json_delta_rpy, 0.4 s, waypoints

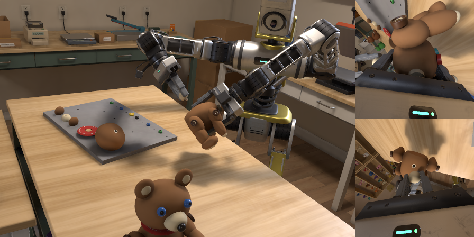R 512 -249 217, 20 69 -69, -63 -45 -64, 28. L 530 -168 156, 27 -70 -66, 56 67 -48, 98. Base. Camera 1607 17 625, -89 -22 -40, -28 96 8

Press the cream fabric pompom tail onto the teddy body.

{"right": {"position": {"x": 0.7, "y": 3.1, "z": -2.8}, "rotation": {"roll": 0.1, "pitch": -0.5, "yaw": -0.1}, "grip": 0.01}, "left": {"position": {"x": -0.3, "y": 0.3, "z": 1.2}, "rotation": {"roll": -0.1, "pitch": -0.1, "yaw": 0.0}, "grip": 0.80}}
